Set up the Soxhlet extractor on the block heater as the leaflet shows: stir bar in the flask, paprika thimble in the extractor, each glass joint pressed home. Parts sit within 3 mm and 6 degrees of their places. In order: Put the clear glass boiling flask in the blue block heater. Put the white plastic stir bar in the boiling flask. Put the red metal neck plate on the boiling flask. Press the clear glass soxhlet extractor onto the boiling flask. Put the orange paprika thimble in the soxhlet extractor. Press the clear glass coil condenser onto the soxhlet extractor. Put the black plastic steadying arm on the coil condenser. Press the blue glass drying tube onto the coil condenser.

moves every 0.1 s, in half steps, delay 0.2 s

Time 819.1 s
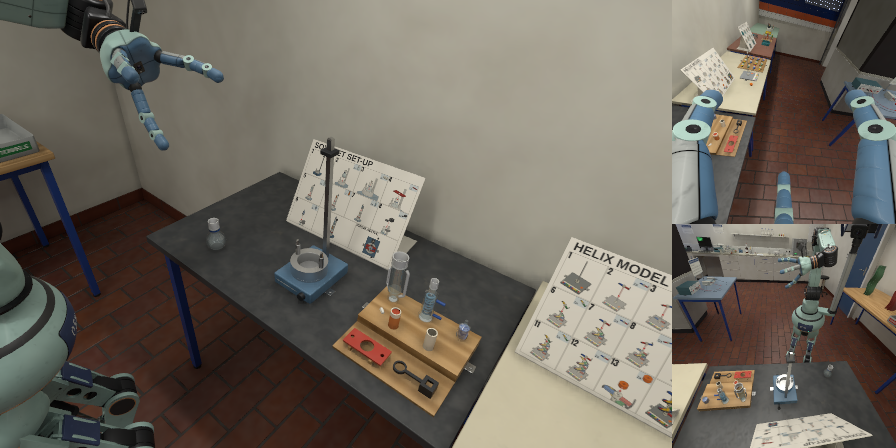C535 R440550405571534438429530436142t500418647i571541647m429541647e335511385

hold
B501499501
B505495504
B510490508
B514485512
B519481515
B523477518
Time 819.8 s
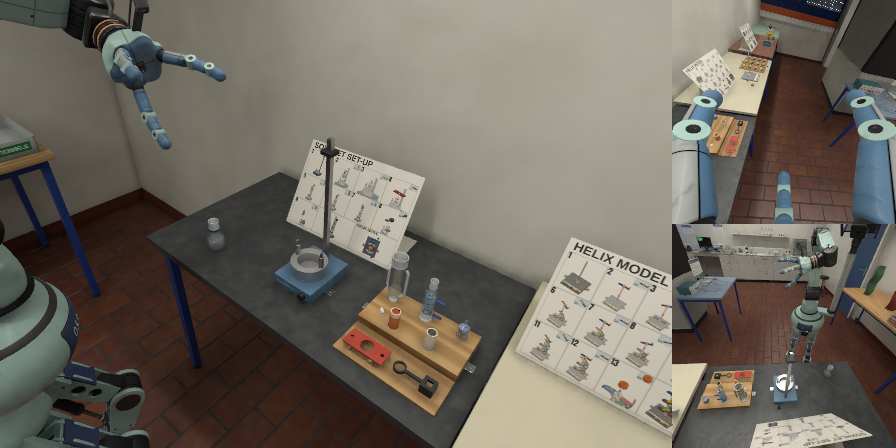C535 R442550405572534439430530435142t500418647i571541647m429541647e338511384

B527474521
B530471524
B533468527
B534466528
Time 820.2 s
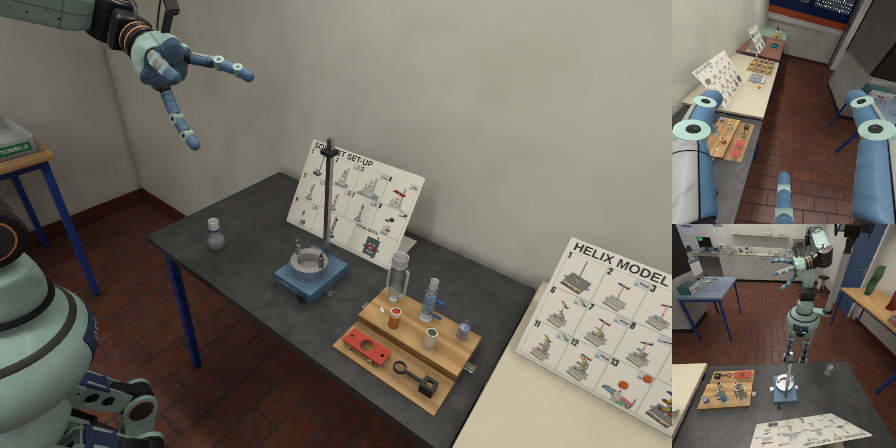C535 R455550407575534443434530432142t500418647i571541647m429541647e352511379

B536465529
B537464529
B537464530
B537464530
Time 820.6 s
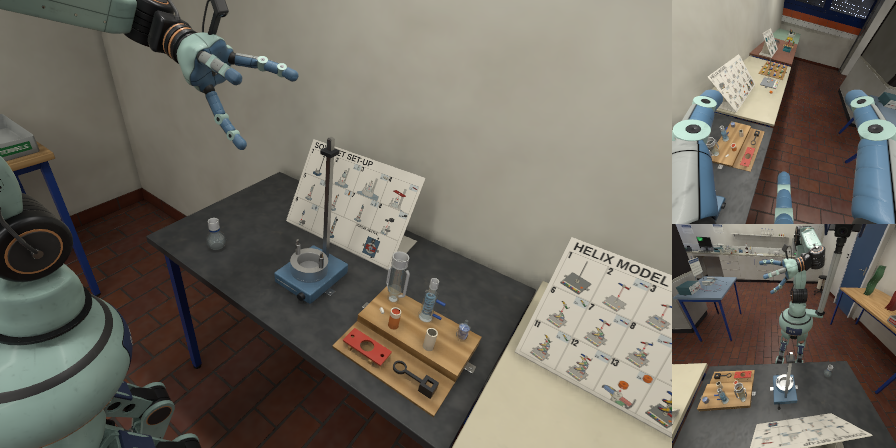C535 R474550410579534449440530426142t500418647i571541647m429541647e373511374

B535466529
B533467527
B531470524
B528472522
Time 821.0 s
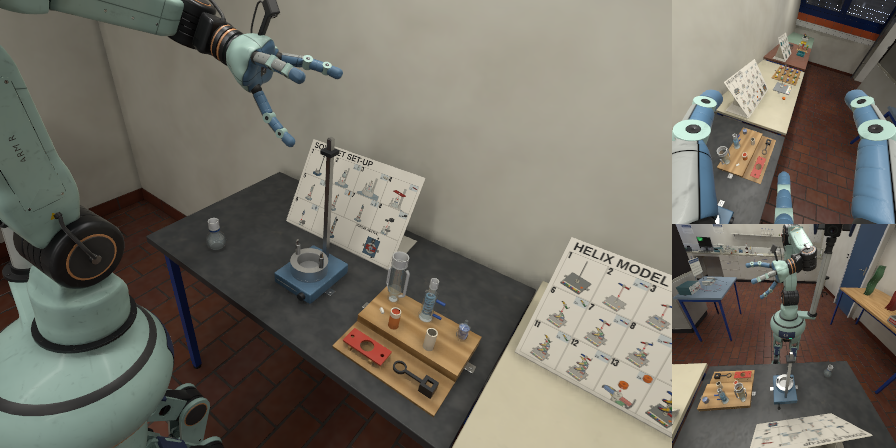C535 R494550415583534457447530421142t500418647i571541647m429541647e397511371

B524476520
B520480517
B516484513
B512488509
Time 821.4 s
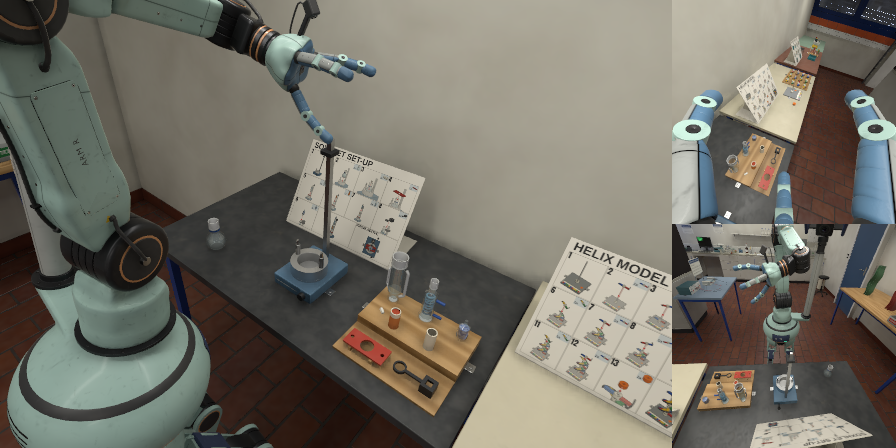C535 R510550421586534462452530418142t500418647i571541647m429541647e415511370

B507493506
hold
hold
R491504504509500501500t500502500i498499500m502499500
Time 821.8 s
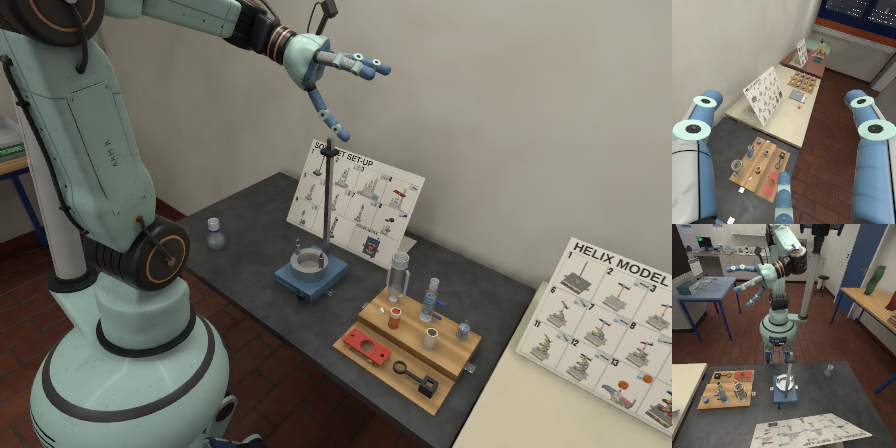C535 R516550424587534465455530416142t500418647i571541647m429541647e423511370

R489514507521500501500t500512500i490494500m510494500
R482526515538502502500i490494500m510494500
R470538522555506503500t500510499i491495499m509495499
R461546530567512505500t500507499i491495499m509495499
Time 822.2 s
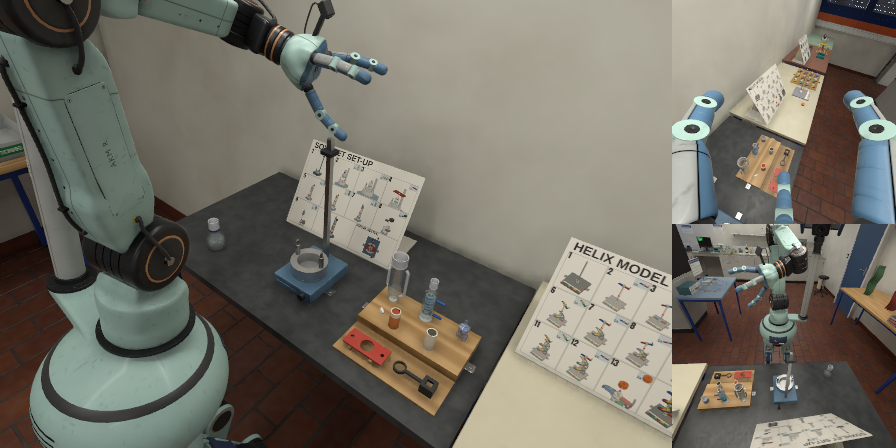C535 R514552425587537468455536419140t500422647i567539647m433539647e423511368

R456554534576516509500t500506500i490495500m510495500
R456556534579520513500t500506500i489494500m511494500
R454556533576526518500t500506500i489494500m511494500
R455556536574530521500t500507500i490494500m510494500
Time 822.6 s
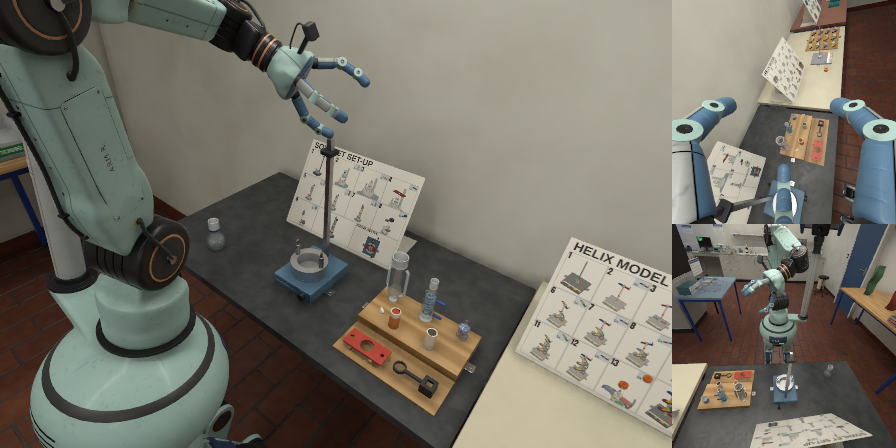C535 R506562431583552483447567448112t500434646i555532646m445532646e422512363

R455558536572534525500t500508500i496497500m504497500
R456556534568540527500t500508500i497498500m503498500
R456556534564544529500t500509500i498499500m502499500
R455558536560546532500t500501500i494496499m506496499
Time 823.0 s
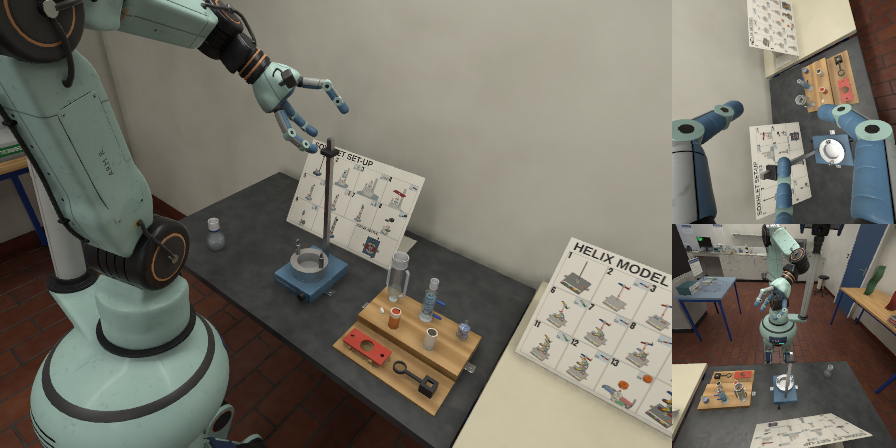C535 R496575439573569500431573502089t500443646i543525647m457525647e422513360

R455558536557550533500t500512499i480488496m520488496
R455556536554554535500t500505500i494497500m506497500
R457556537550556537500t500502500i505503501m495503501
R457558537545560537500
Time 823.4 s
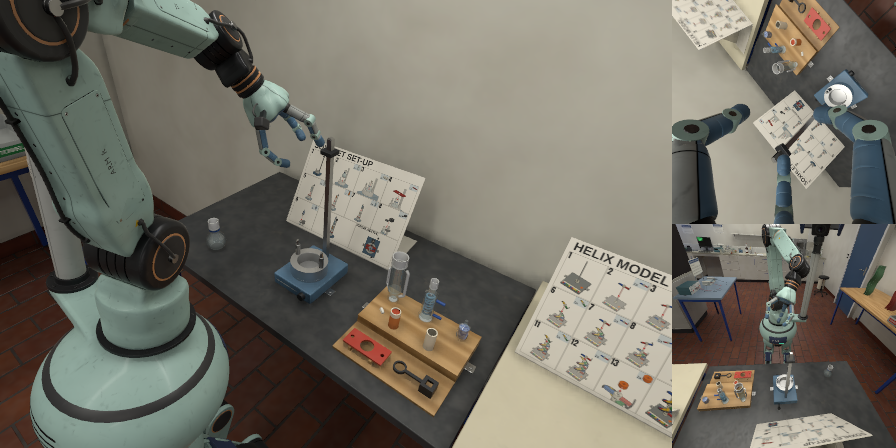C535 R486588447557581512428543555073t500450646i537521646m463521646e423513361

R455558536542562539500
R455558536539564540500
R458558535536566541500
R455560536531570542500
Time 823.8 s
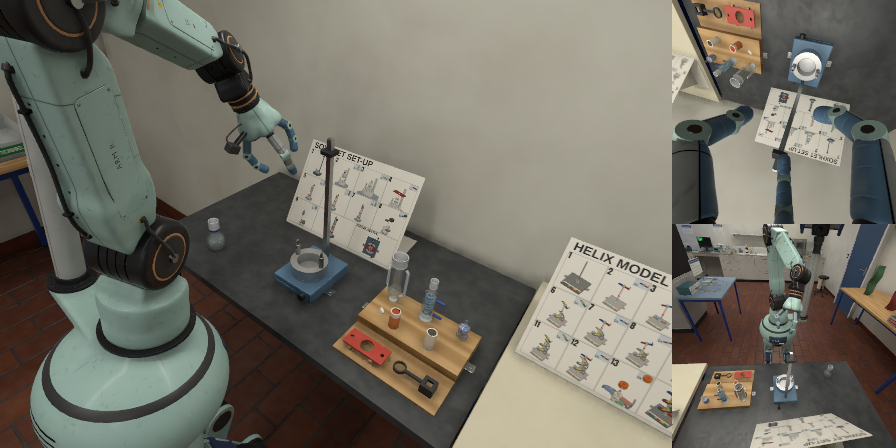C535 R475601455541589520456500590078t500452646i540523647m460523647e425512367

R455558536526570542500
R457558537524570541500
R457560537522574541500
R455560536516576543500
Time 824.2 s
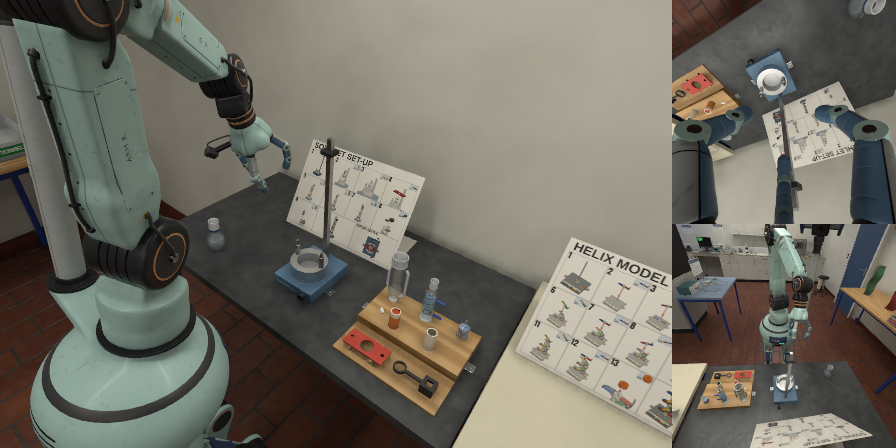C535 R465613463524594525511472595079t500452646i541524647m459524647e429511376

R455558536515574542500
R455558536514576539500
R455560536512576538500
R455560536510574537500
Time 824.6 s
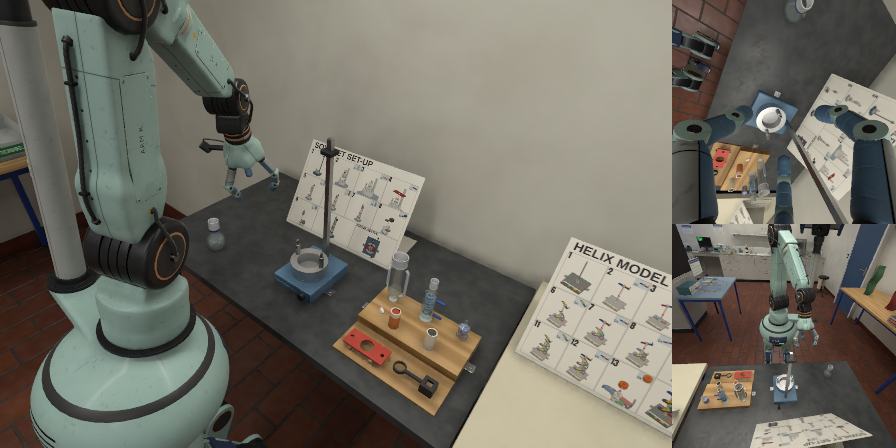C535 R454628472508595529573475563079t500452646i541524647m459524647e434512392

R455560536510568534500
R453558535508558529500
R452560536510546522500
R450560535512528514500
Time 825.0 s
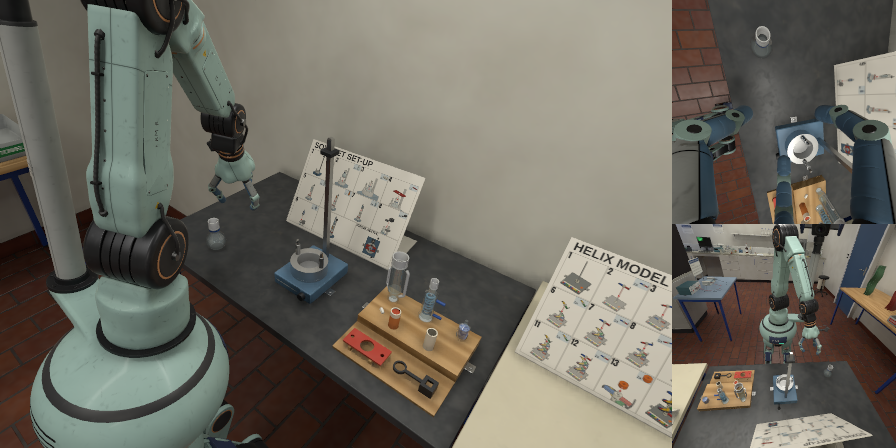C535 R444641480500594533599495514079t500452646i541524647m459524647e437515407

R450560535512514507500
R452558536512502500500
R449558537514494497500
R448558536515490495500
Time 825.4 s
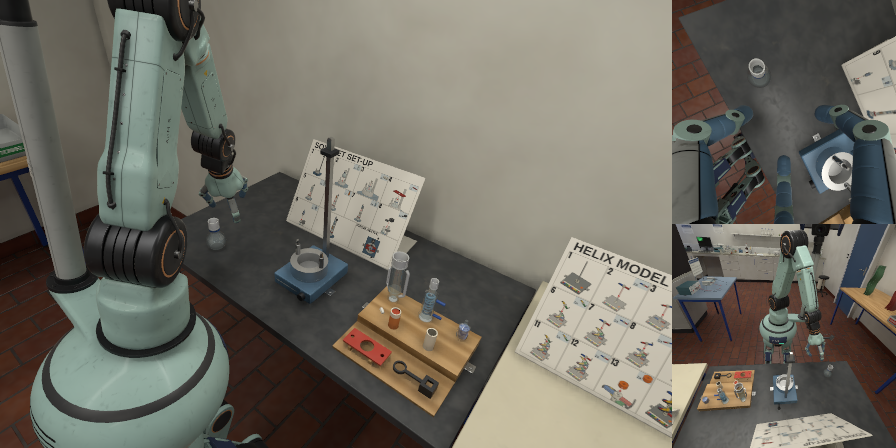C535 R435652487498592540600505495079t500452646i541524647m459524647e437520419

R450558535515488495500
R456552534514488497500
R462546528514488497500
R474532519
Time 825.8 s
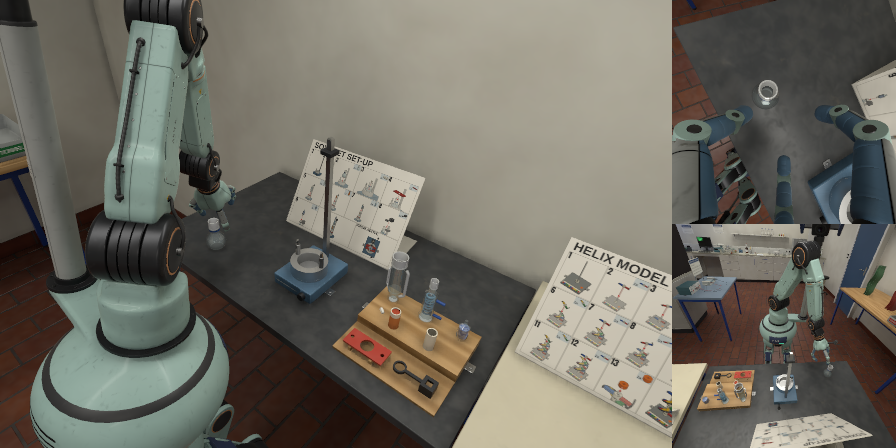C535 R425665495498588548600502500079t500452646i541524647m459524647e433528436

R484520511505496499500
hold
R497504501503498499500
hold
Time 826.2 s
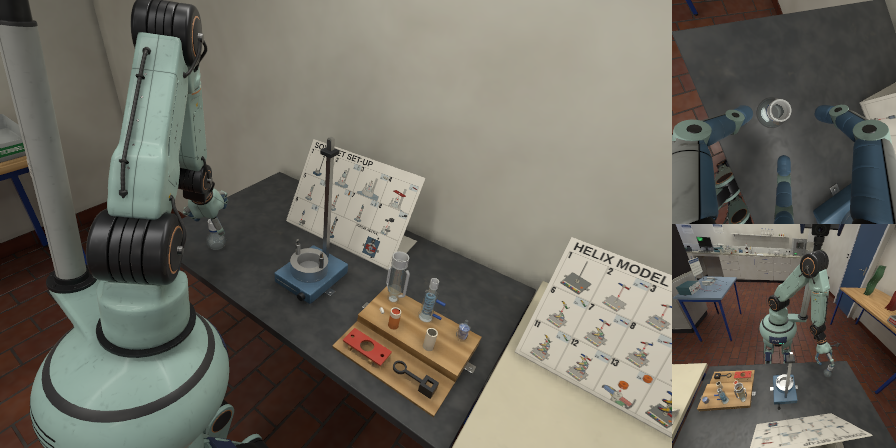C535 R419672500497584554600500505079t500452646i541524647m459524647e429536445

hold
hold
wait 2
R499508506t500512500i490494500m510494500
R497520512
